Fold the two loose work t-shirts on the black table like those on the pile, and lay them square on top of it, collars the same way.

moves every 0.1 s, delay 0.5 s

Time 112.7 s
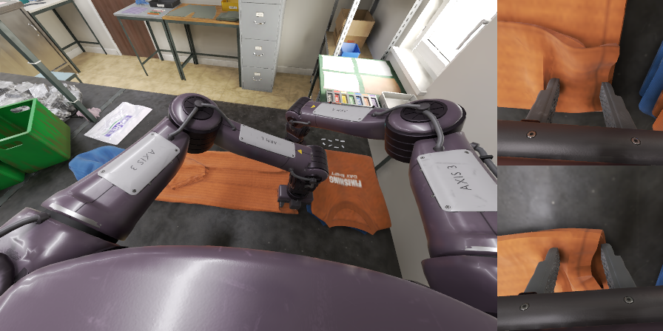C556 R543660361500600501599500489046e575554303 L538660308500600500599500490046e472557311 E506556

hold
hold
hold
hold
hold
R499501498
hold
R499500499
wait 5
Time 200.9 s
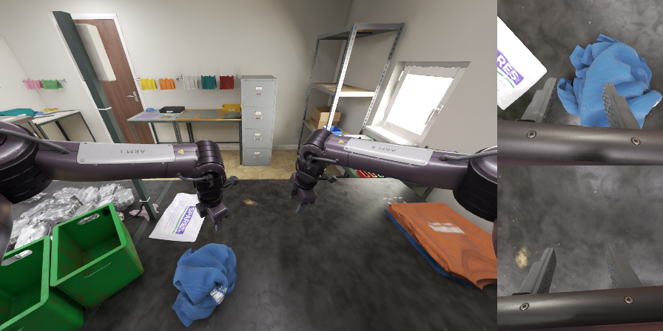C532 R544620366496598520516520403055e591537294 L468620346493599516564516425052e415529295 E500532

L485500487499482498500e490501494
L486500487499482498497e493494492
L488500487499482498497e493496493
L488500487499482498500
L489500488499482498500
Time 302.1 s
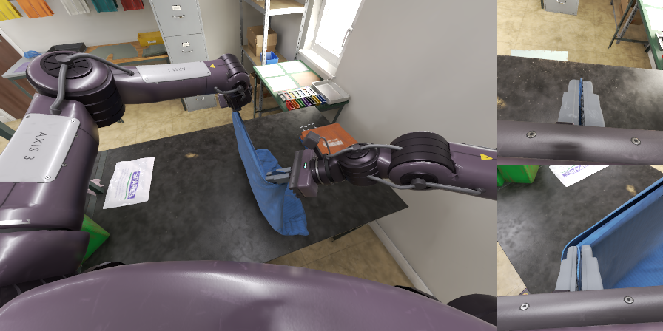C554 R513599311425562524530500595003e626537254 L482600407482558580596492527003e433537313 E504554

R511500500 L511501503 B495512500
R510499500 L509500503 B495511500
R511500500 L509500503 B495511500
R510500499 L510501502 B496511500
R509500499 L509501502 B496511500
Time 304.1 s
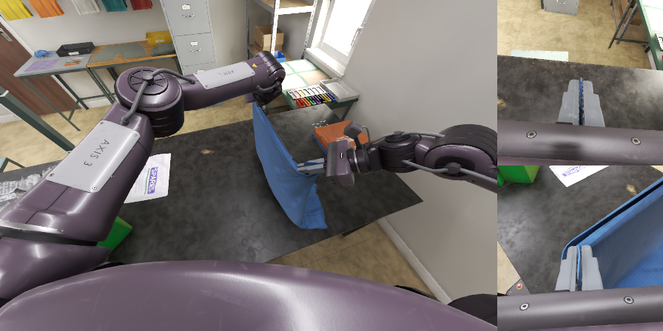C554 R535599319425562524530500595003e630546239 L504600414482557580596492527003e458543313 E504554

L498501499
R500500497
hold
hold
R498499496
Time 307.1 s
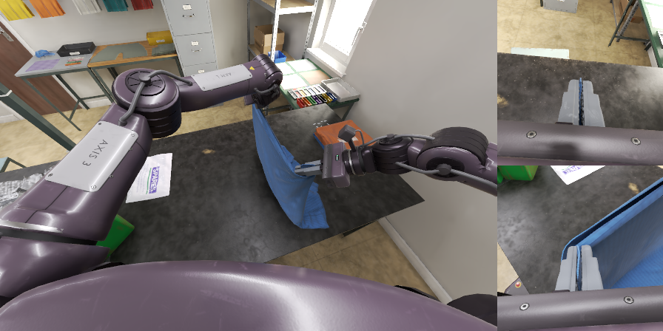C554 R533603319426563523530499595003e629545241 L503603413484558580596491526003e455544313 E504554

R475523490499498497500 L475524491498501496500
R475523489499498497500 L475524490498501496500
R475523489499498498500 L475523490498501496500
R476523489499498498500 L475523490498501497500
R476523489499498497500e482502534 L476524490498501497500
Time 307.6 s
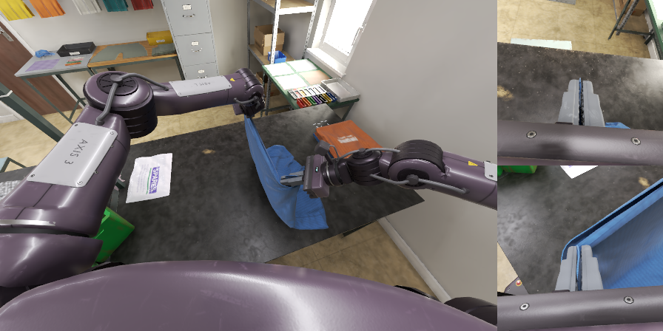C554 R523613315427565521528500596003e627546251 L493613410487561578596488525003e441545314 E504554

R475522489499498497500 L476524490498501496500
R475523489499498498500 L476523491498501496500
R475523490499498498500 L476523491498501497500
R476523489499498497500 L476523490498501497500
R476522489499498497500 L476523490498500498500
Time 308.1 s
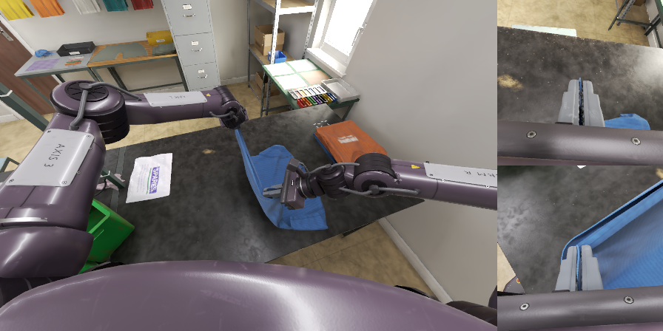C554 R511626311430569519525499597003e622547267 L481625405493565576596484523003e427548313 E504554

R476522489499498498500 L476523490498499499500e489508496
R477523489499498498500 L477523490498499500500e494506497
R477523489499498498500 L477523491498499501500e493508497
R477522489499499498500 L477523491497499501500e494509497
R476522489499499497500 L476524491497499502500
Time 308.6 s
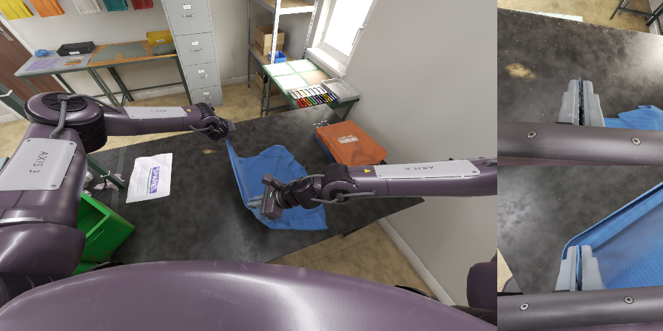C554 R498638307433572516523499597003e610552283 L468637401498568573596480522003e416552309 E504554

R476523489499498497500 L477523491498499502500
R476522489499498498500 L477522491498499501500e492517494
R477522488499498498500 L477522492498499501500e491517493
R477522488500498498500 L476522492498499502500
R477522489500498498500 L478521492498500502500
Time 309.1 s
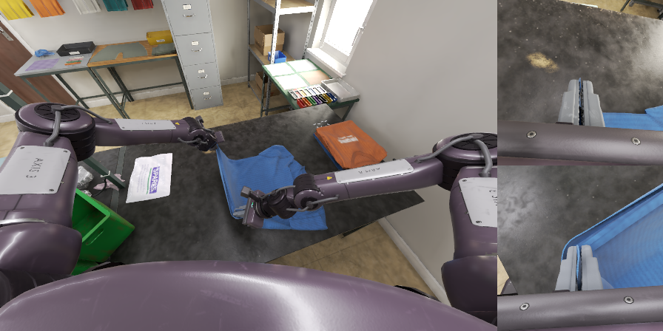C554 R486651303436575514521500598003e597560294 L456650396496571570595482524003e410555306 E504554

R477522489499498497500 L478521491498499502500
R477521488 L478521492498499502500e497514495
R477521488499498498500 L477521492498499502500e495517493
R477522488499498497500e468515500 L476520491498499502500
R477521488e467514498 L477520491498500501500
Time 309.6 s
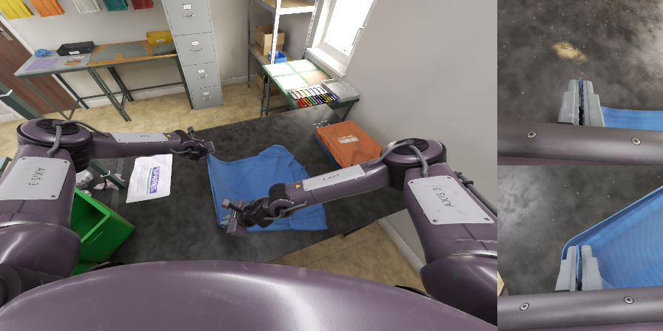C554 R473663299439578512518499598003e582570300 L443663392493574567596486526003e406561303 E504554

R477520488499498498500 L478520492498500501500
R478519489499498498500 L479519492498499502500
R479518490500499498500 L480516493498499502500
R482516490500499498500 L482515493
R484513490499498499500 L484513494499499501500e499514494
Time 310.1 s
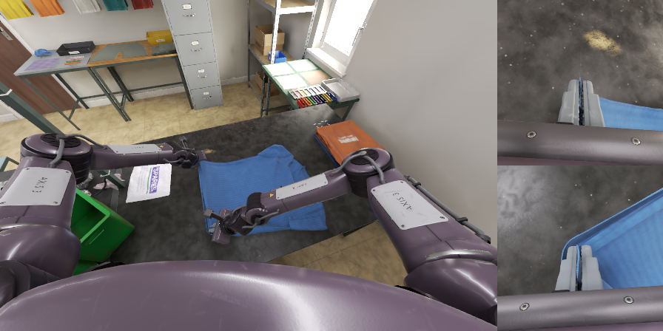C554 R461675295442581509516500599003e565579301 L430675388490577563596490528003e403568300 E504554

R485512491499498499500 L486511494499499502500
R487510492e485513490 L488509495499500502500
R490508493500499499500e490513490 L490507496499500501500
R493506494e492511491 L493506496
R496503494 L496502498
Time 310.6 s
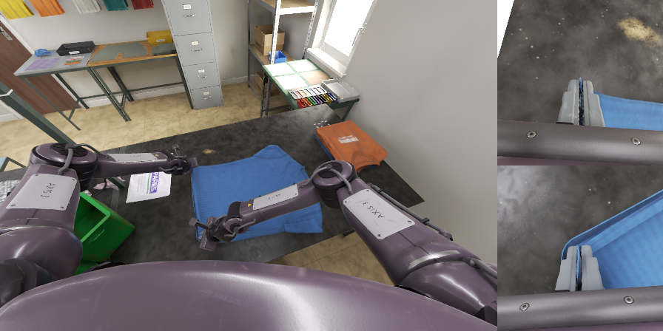C554 R449686292446583509514499599003e551587297 L419686384488579560595493529003e403573298 E504554

R498500495499499500500
hold
hold
hold
hold
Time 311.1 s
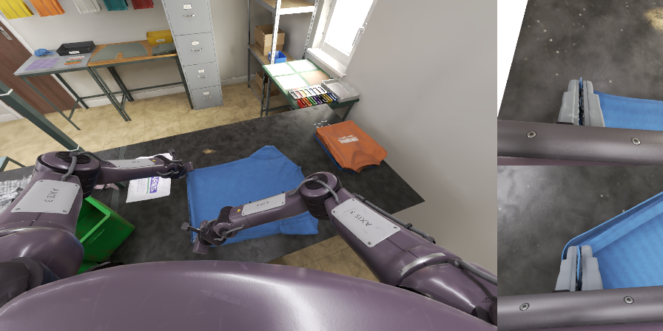C554 R443691290447584508513499599003e545593293 L412692382486581558595495530003e403576296 E504554

hold
R499502496 L499501498
R497505494e497509494 L497504498
R496507493e498512491 L495505498
R496507494e496510491 L495505498
R496506494 L496504498
R497506494 L497504498
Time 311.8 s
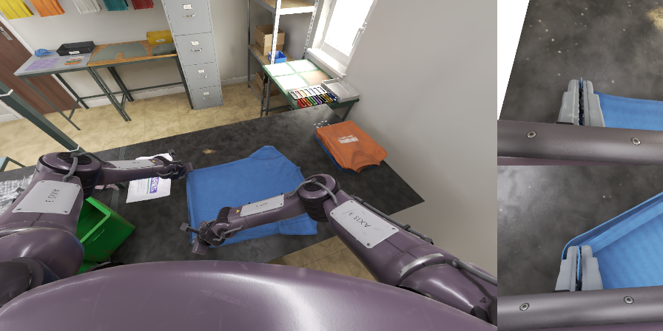C554 R442692289447585507513500599003e544593293 L412692382486581558595495530003e403577296 E504554

L499502498
hold
R500499496
hold
hold
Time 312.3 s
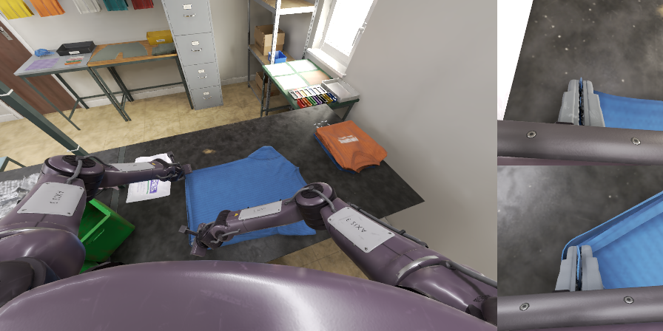C554 R440695288447585507513500599003e542598289 L409695381486581558595495530003e403579296 E504554

R500499495500499500515 L500498500500500500513
R500499495500499500530 L499498500500500500525
R500498494 L498497499
R499498494 L498497499
R500499496 L499498498
R500499497 L499498498
R501498497 L499498498
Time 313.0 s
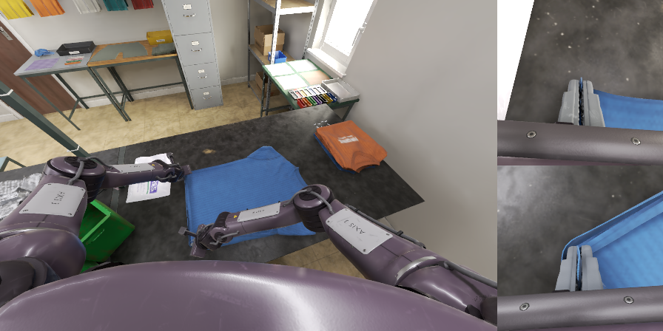C554 R439697287447585507513499599003e542598288 L408696381486581557595495529003e403579296 E504554

R500497497 L499498498
R501494497 L496499497
R501488496500500500508 L492498496500500500504
R502482496 L488497495
R503478496500500500511 L487496494500500500506
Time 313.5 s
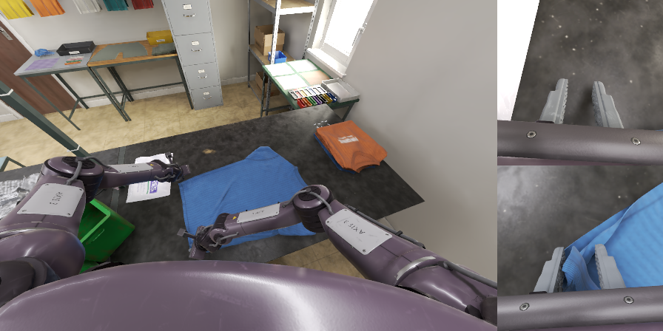C554 R439696285447585507512500599033e541598288 L407696381486581557595495530028e403579295 E504554

R506476497500500498500 L491495494
R509475500500500496500 L496492495498500501507
R513476503499500494500 L500487497497500501500
R518477506498500492500 L502483497496499501500
R522478509499499491500 L502479497496499501500
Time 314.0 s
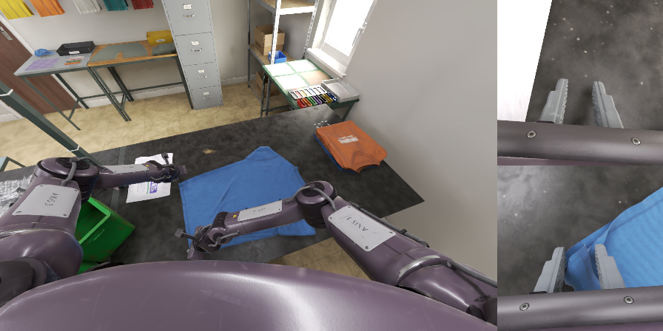C554 R439690284447585507512500599033e543597290 L402695380486581557595495530028e401578294 E504554

R523481510499499492500 L504477497496500500503
R523484510499500495500 L504477497495500500500
R522486510499500497500 L505479497496499500500
R522486511 L506481497497499501500
R522487512 L507483497
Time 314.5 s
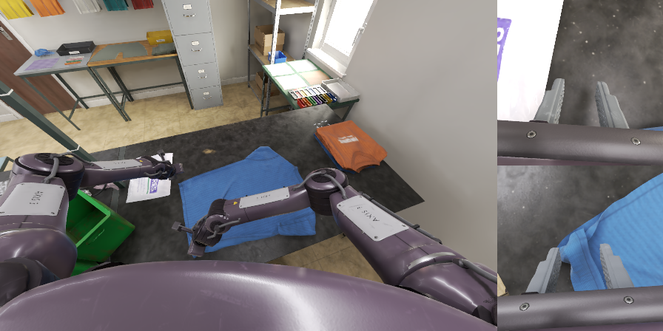C554 R446677286456590505512500599044e547590295 L401689378485583553595498530035e397574293 E504554

R523488512 L509483497500500500500
R524489513 L511484496
R525491514 L513485495
R525492515 L514486495
R523494514 L515488496
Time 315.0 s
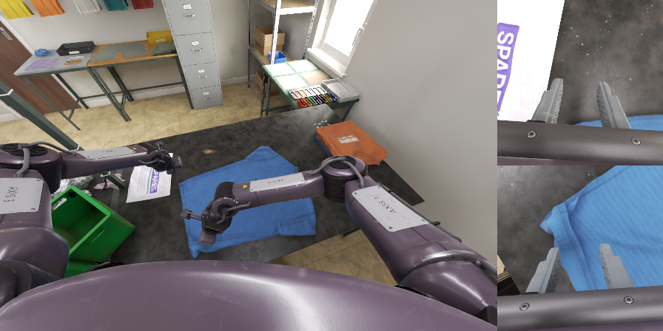C554 R458669292463593504511500599044e554583300 L403678377484587547595501531038e393566292 E504554

R521496512 L514489496
R517497510 L511491497
R513498507 L508494497
R507499503
L502498498
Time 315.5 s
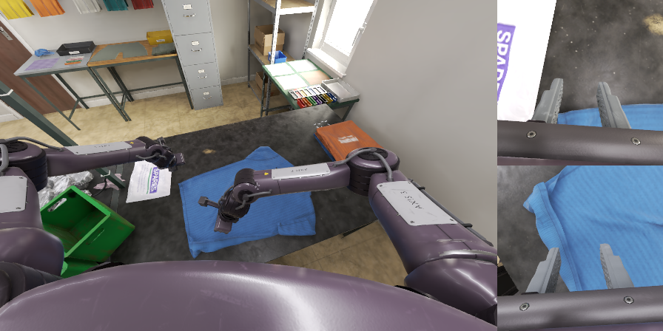C554 R471664301463593504511500599044e567578301 L409671375484587548595500531038e391562291 E504554

hold
hold
hold
hold
L502499499
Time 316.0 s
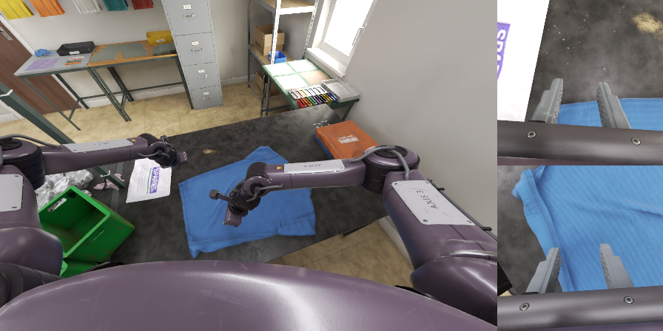C554 R477663305463593504511501599044e574575300 L413668374484587548595500531038e390560291 E504554

R501500499 L502498499
hold
hold
R501499499
hold
B500498504
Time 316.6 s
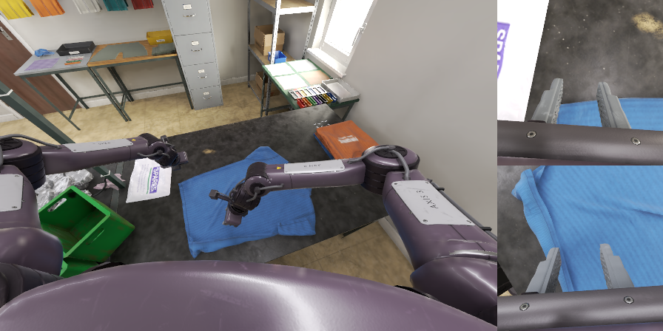C554 R477663305463593504511501599044e575575300 L413668374484587547595500531038e390560291 E504554

B500491516
B501481532
L503498498 B502471548
B503465559
B503461565
B503461566
B503463564
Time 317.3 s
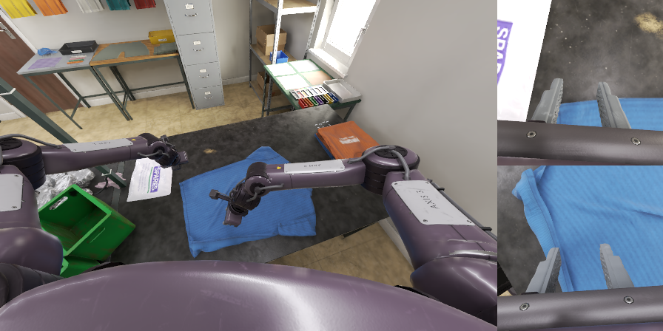C554 R478663305463593504511501599044e575575300 L414668374484587547595500531038e391560291 E504554

B503468557
B503474544
B502483529
B500493513
hold
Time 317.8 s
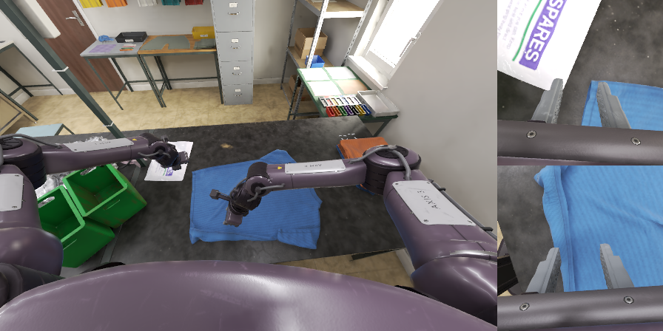C554 R478663305463593504511500599044e574575301 L414667375484586548595500531038e390560292 E504554

hold
hold
hold
hold
hold
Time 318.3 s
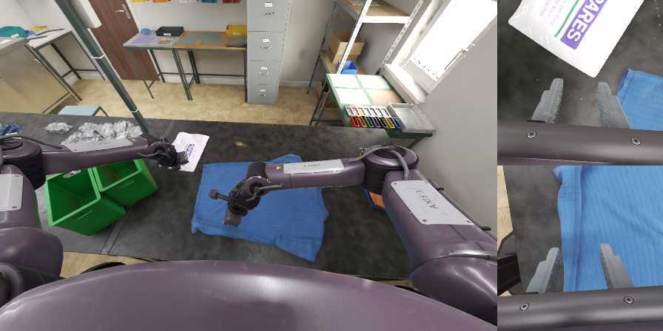C554 R477663305463593504511501599044e573575300 L413668374484587547595500531038e389560291 E504554

hold
hold
hold
R503499498500502500500 L501498497500499500500
R507499498499505500500 L503498495500498499500
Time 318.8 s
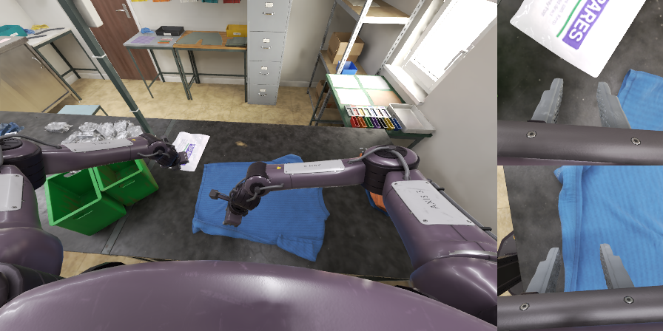C554 R478663305463593504511501599044e575575300 L414668374484587547595500531038e391560291 E504554

R509498498499507500500 L504497493499497499500
R510498497499508500500 L503497492499497499500
R511498496498510501500 L503496492499497499500
R512498497498511501500 L503497490499496499500
R514498497498512500500 L503497489499495498500
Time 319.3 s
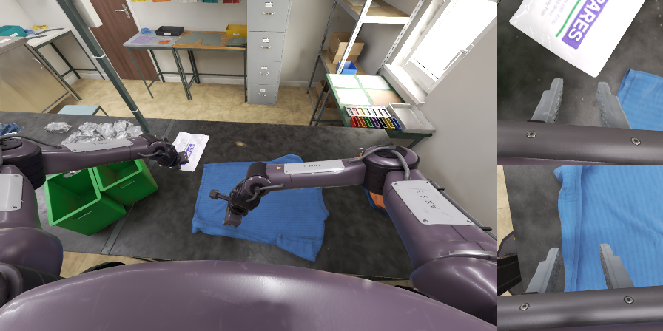C554 R478663305463593504512501599044e575575300 L414668374484587547595500532038e391560291 E504554

R515498496497513500500 L504497488498495498500
R516497495497514500500 L505496488498495498500
R518497496497516500500 L505495487499494498500
R519497496497517500500 L505495485498493498500
R519497495497517500500 L505496484498493498500
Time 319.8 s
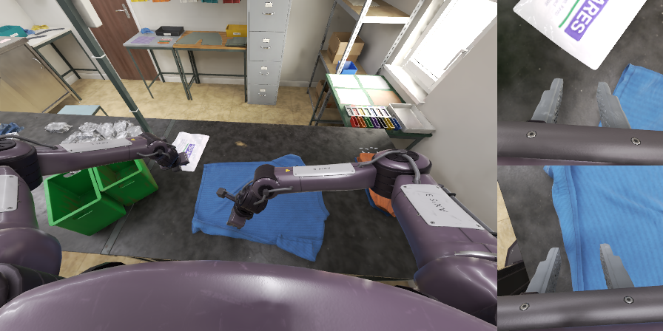C554 R483662304463593507529504596044e581576298 L415666370483588545593499538038e389560290 E504554

R519497494497517501500 L505496485498494497500
R520497495497518501500 L505496485498494497500
R520497495496518500500 L505496484498493498500
R520498495496518500500 L506496484498493498500
R520498495497518500500 L506496485498493497500
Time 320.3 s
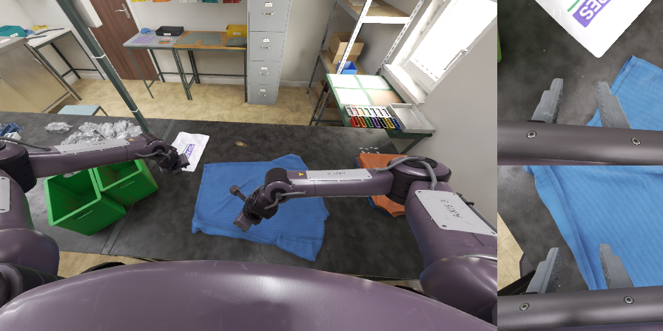C554 R492661303466593512555509583044e588578294 L417665364482590540588496548038e388560288 E504554

R520497495497518500500 L505496485498493497500
R520497495496518500500 L505496484498493498500
R520497494496517500500 L505496485498493498500
R520497495497517500500 L506496485498494498500
R520497495497518500500 L505495485498494497500
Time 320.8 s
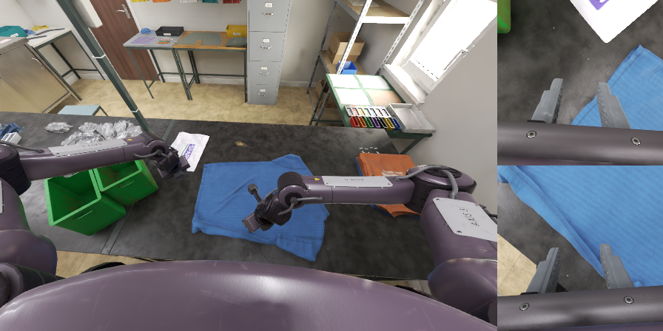C554 R502660300470594517579515559044e597578289 L420663356482592534581494559038e386559287 E504554

R520497494497518500500 L506495485498493497500
R520497494497518500500 L506496485498493498500
R520497495496518501500 L505496484497493498500e500496502
R521498495496518500500 L505496485498493497500
R520497494497517500500e509493493 L506496485498493497500
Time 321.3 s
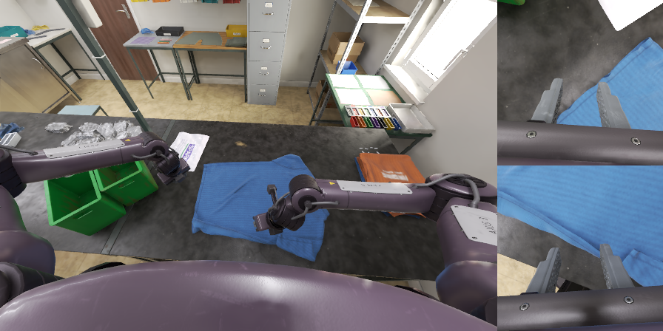C554 R513658298476595520594518528044e603578284 L422661348483594529572492569038e385559285 E504554

R520497494497517500500 L505496485498493498500
R520497494497518500500 L505495485498494498500
R520498494496518500500 L506496484498494497500
R520497494496518500500 L505496484498493497500
R520497494497518500500 L505496485498493498500
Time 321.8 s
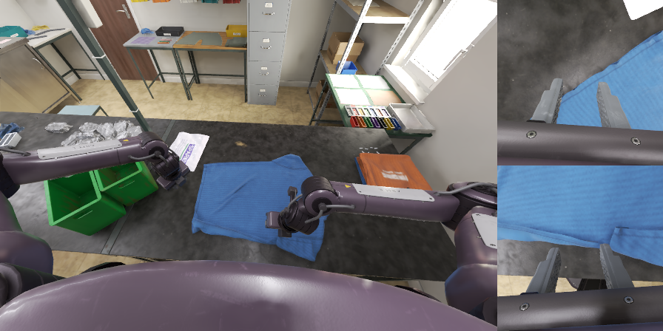C554 R523657296483596520598519493044e609577278 L424659340484596523562492578038e383558284 E504554

R519497494497517500500 L506496485498493498500
R520497494496517500500 L506496485498493497500
R520497494496518500500 L505496485498493497500
R519497494497518500500 L505496484498494498500
R519497494497518500500 L505496485498494498500
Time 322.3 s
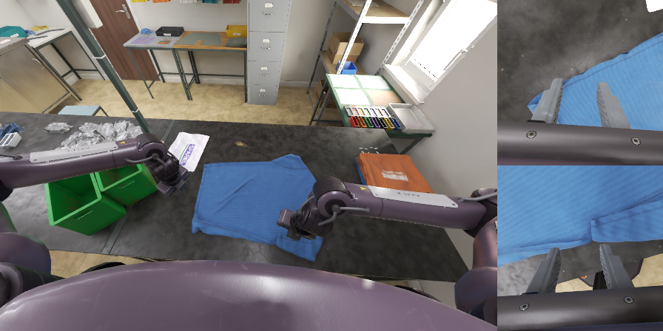C554 R534656293489598519589518459044e614574273 L427658332487598517551492586038e382558282 E504554

R519497494497518501500 L505495485498493497500
R519498493497517501500 L505495485497493497500
R519497493496517500500 L506496485498493497500
R519497494496518500500 L506496485498493497500
R519497495497518500500 L505496485498494498500
